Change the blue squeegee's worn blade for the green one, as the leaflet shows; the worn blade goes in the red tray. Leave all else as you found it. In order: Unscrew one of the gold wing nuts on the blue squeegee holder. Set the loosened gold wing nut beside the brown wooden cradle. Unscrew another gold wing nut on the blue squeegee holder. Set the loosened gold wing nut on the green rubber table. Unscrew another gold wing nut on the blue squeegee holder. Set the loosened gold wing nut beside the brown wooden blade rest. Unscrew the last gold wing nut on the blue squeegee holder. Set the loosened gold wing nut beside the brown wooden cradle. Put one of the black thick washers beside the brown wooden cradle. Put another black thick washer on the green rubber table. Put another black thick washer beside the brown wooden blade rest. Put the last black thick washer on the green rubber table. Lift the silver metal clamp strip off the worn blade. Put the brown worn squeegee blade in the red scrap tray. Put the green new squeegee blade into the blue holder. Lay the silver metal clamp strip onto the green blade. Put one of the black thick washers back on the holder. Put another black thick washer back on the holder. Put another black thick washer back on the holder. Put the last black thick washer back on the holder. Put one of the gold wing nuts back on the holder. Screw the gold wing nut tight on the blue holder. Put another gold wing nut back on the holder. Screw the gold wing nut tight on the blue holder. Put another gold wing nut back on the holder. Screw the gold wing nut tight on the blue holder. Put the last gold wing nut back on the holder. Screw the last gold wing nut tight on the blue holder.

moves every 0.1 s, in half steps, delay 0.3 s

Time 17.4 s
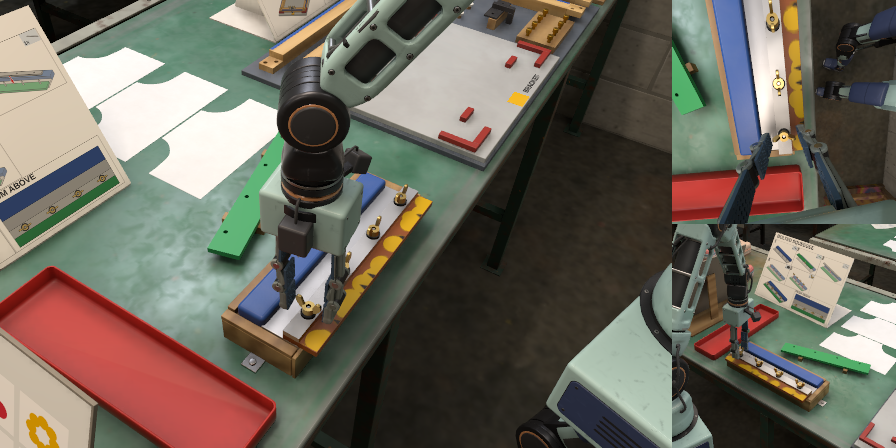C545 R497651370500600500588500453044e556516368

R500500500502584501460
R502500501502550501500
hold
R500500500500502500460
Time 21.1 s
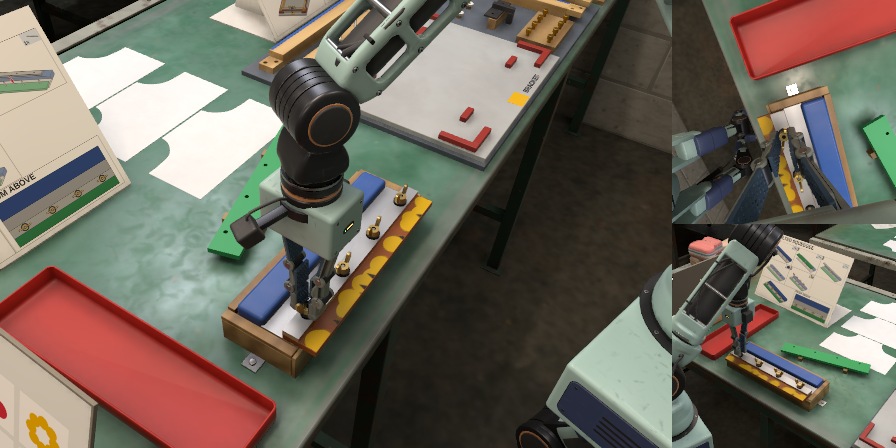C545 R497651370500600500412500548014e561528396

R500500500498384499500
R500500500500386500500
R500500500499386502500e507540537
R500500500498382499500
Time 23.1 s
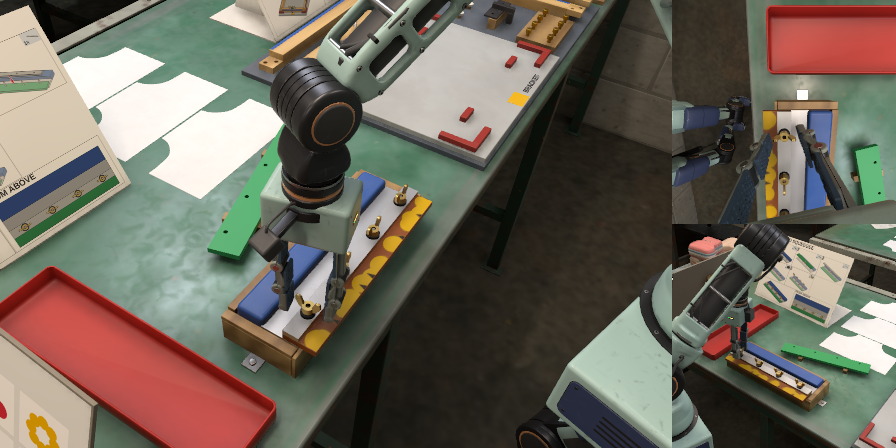C545 R497651370499600500408500539044e562528397

R500498500500618500500e494478461
R500500500500616500500
R500502500500616500500
R501500498500616500500
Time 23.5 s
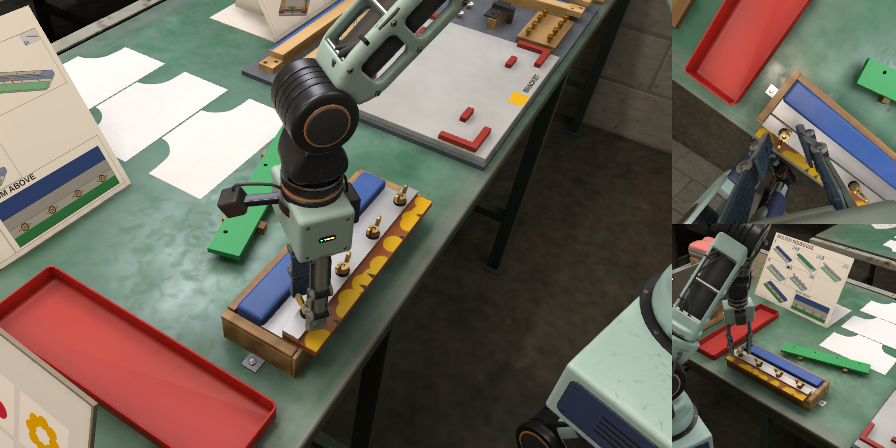C545 R497651370500600500463500593044e560523388

R500498500501616498500e493488463
R500500500501616498500
R500500500500614500500
R500500500500616500500
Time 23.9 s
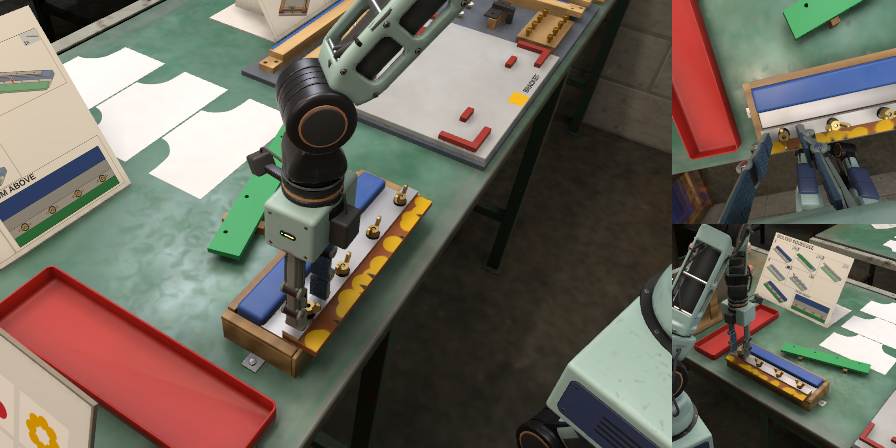C545 R497651370500600500558500581044e558519379

R500500500500618500500
R500500500501616498500e493494469
R501500498501618498500
R500500500503616499500
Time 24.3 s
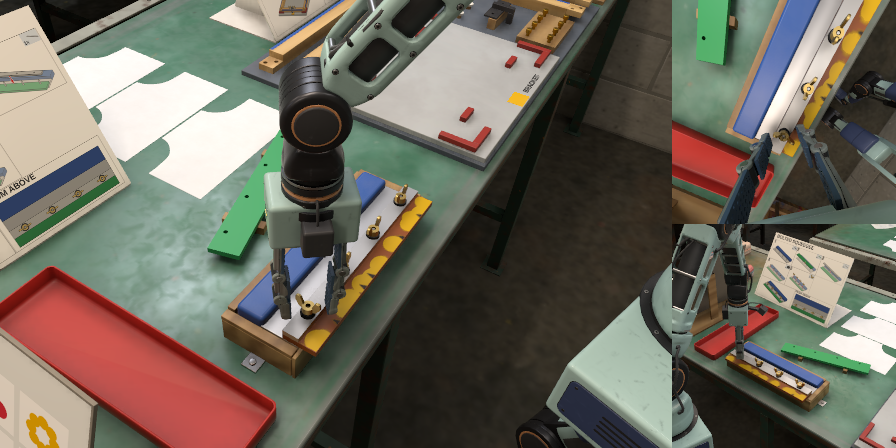C545 R497651370500600500600500506044e557517371

R500500500502612501460
R500500500500604500460
R500500500500586500460
R500500500500548500500
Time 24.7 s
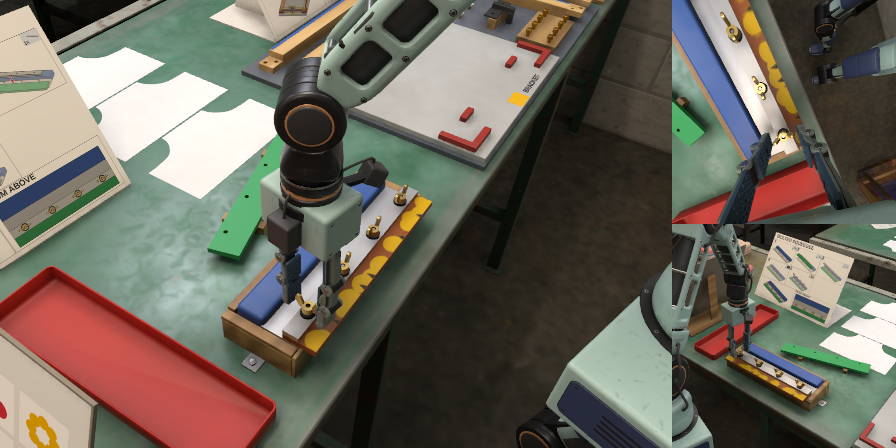C545 R497651370500600500568500426044e555516363

R501500498501514498500
hold
hold
R500500500500450500500
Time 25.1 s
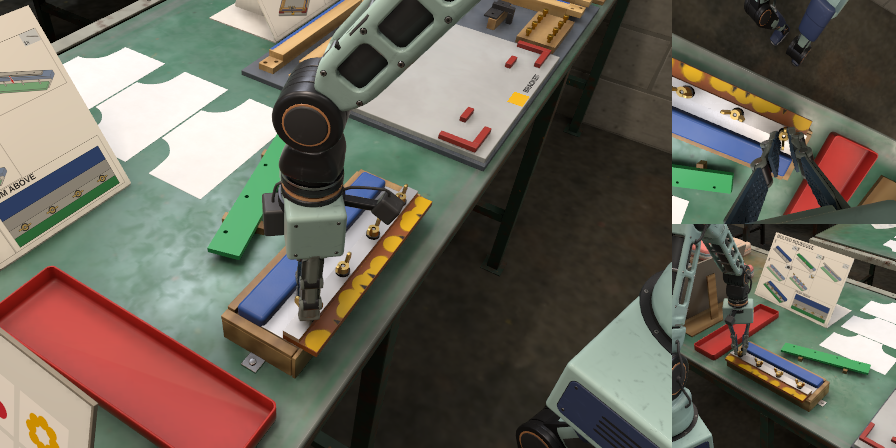C545 R497651370499600500513500401014e554515358

R500500500500402500500
R502500501499386502500
R502500501499386502500
R500500500500384500500
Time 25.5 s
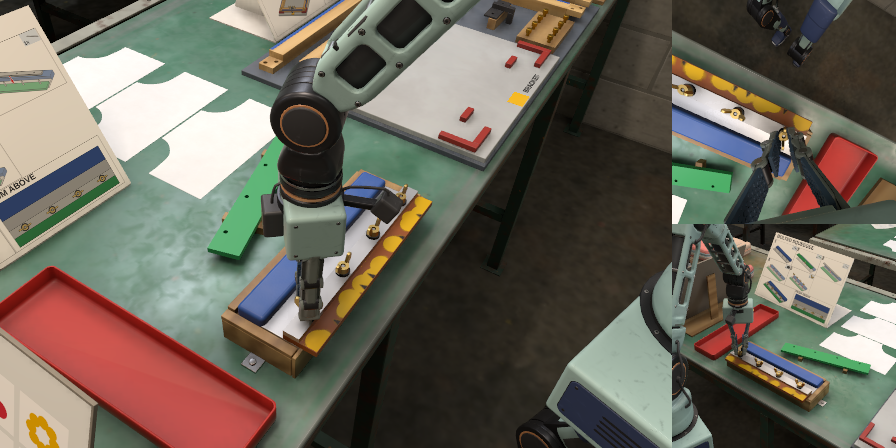C545 R497651370500600500526500404014e554515358

R500500500500384500500e508506540
R499498502498384499500
R499498502498384499500
R499498502500384500500
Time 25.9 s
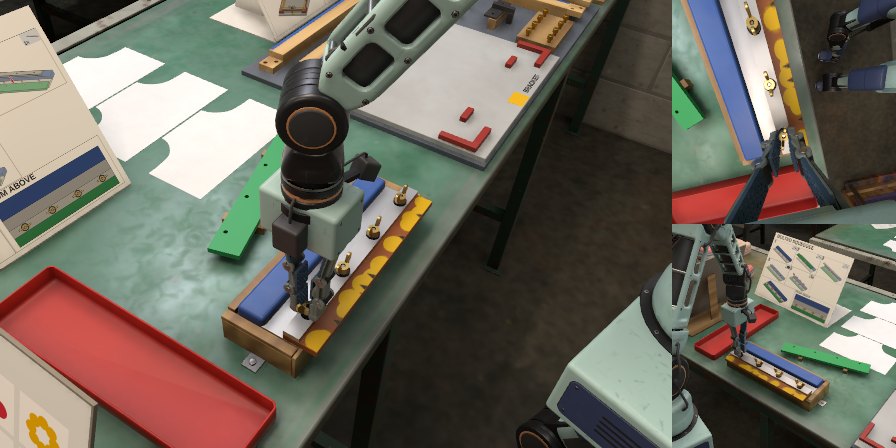C545 R497651369500600501591500458014e555516365

R500498500499386502500
R500498500497386501500
R500498500500384500500e508514544
R500498500500386500500
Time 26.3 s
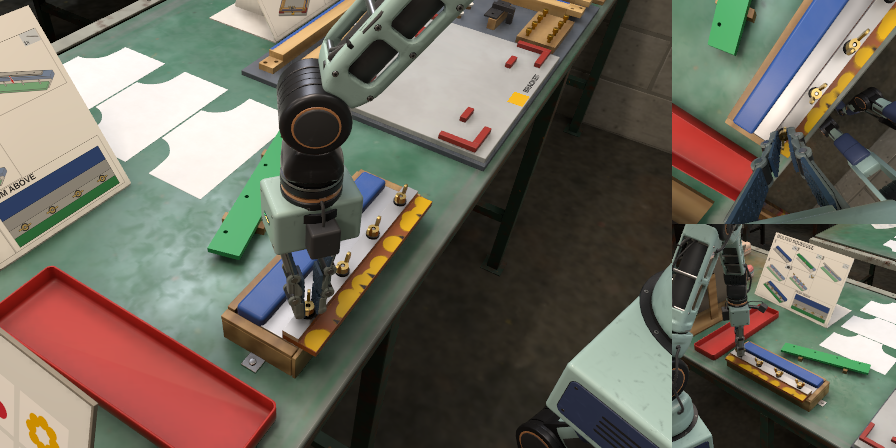C545 R497651370500600501590500544014e557517373

R500498500498386499500
R500498500498386499500
R498498499497384501500
R498498499497384501500
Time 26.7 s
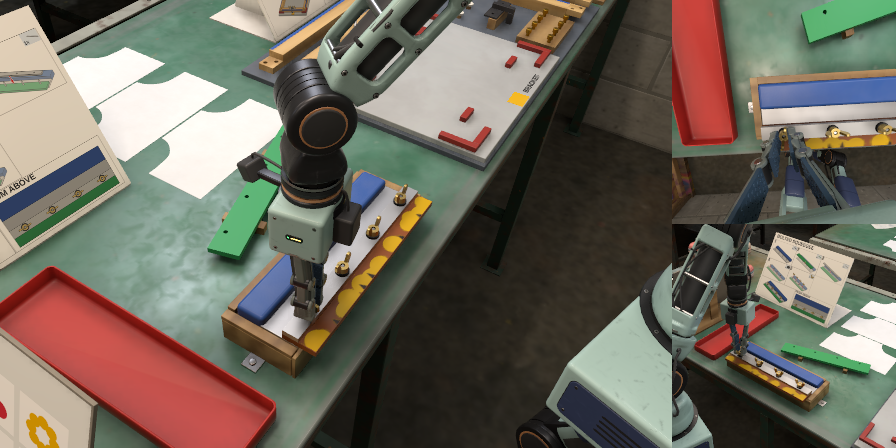C545 R497651370500600501524499597014e559520382

R501498498497384501500e510528547
R501498498500386500500
R501498498500386500500
R500498500498384499500e509534549
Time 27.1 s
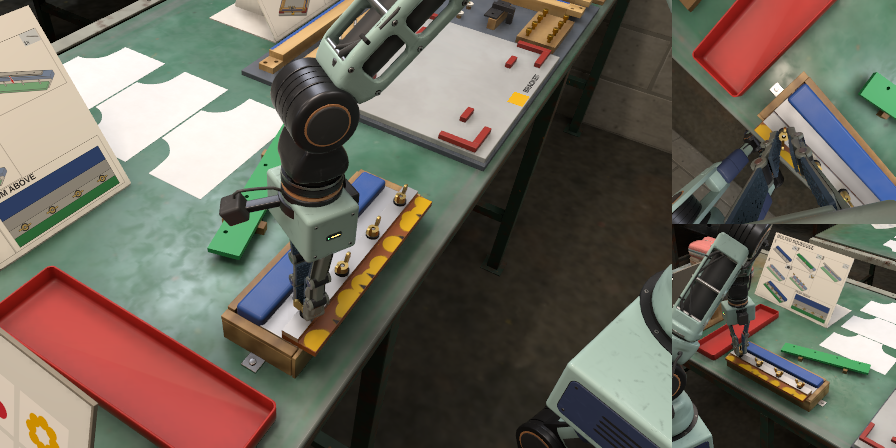C545 R497651370500600500440500580014e560524390

R500498500498384499500
R500498500498384499500
R500498500497386501500e508538540
R500498500497386501500
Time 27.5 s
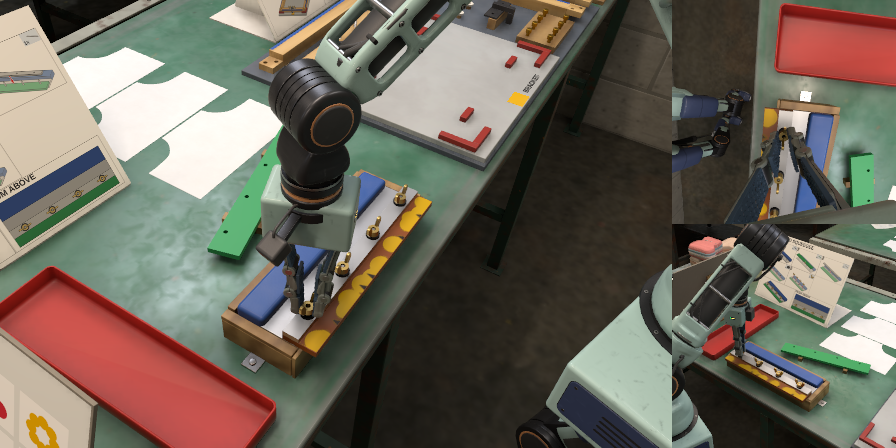C545 R497651370500600501400500507014e562530400

R500498500499386502500
R500498500499386502500e507538533
R502498501500392500530
R502498501500436500500
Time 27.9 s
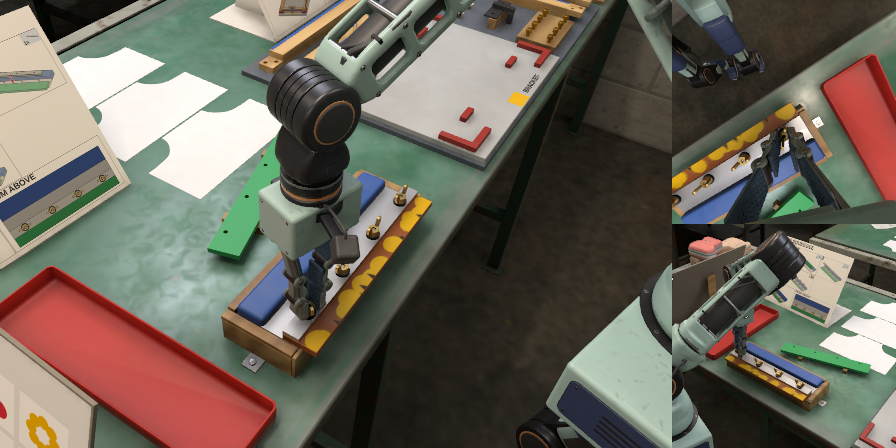C545 R497651370500600500432500427014e563538408

R500498500500492500500
R501500498498546499500e500490494
R500500500498586499500
R500500500500602500500
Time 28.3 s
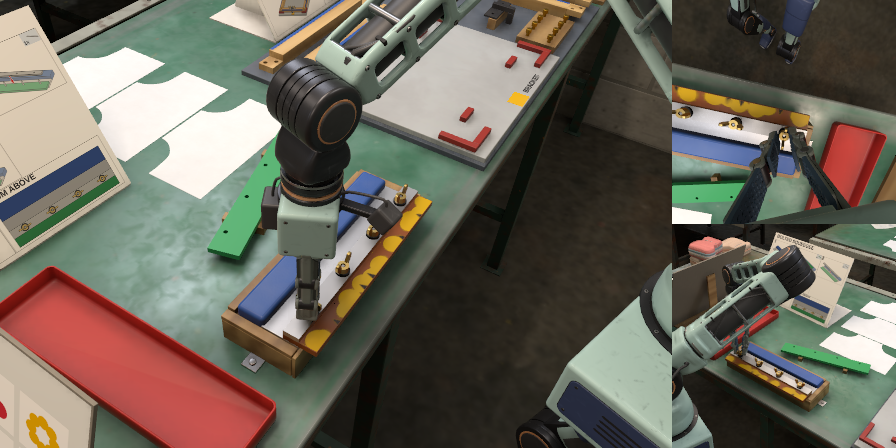C545 R497651370500600501495501400022e564545413

R501500498500604500500e496468471
R501500498500606500500
R500500500500604500500
R500500500500604500500e493470467
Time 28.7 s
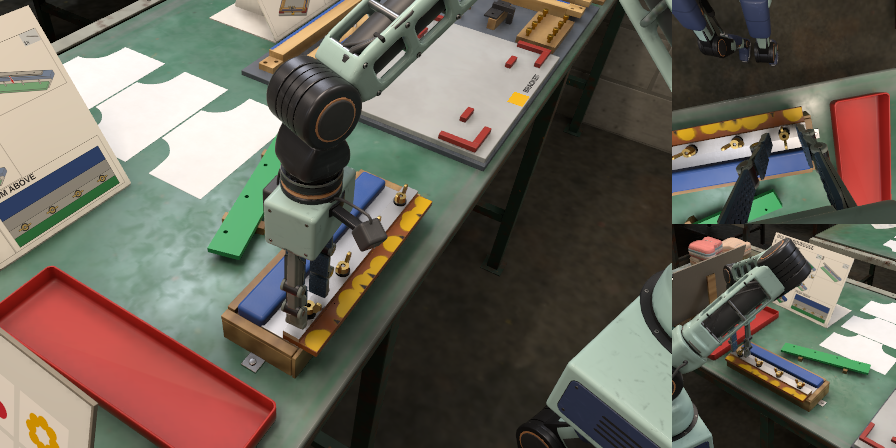C545 R497651370500600500445500416044e564540410

R500500500501604498500
R500500500501606498500
R500500500500604500500e494474466
R500500500500604500500
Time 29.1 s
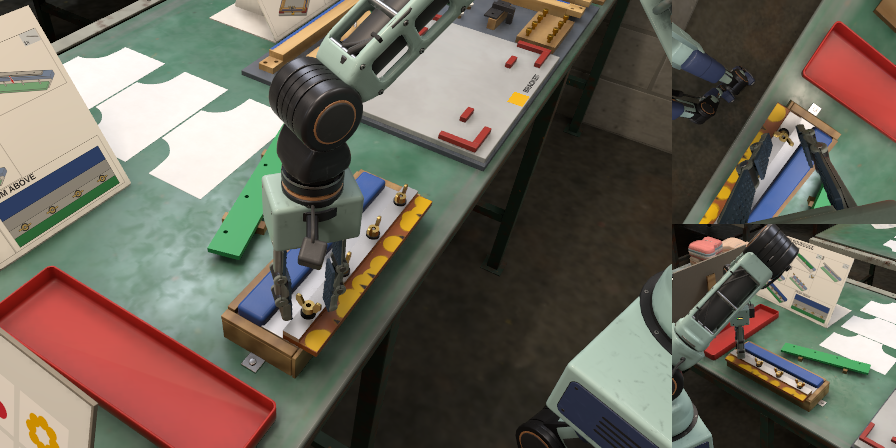C545 R497651370500600500402500480044e563533403

R500500500500606500500
R498498499500604500500
R500498500500602500460
R502500501501594498460e495484470
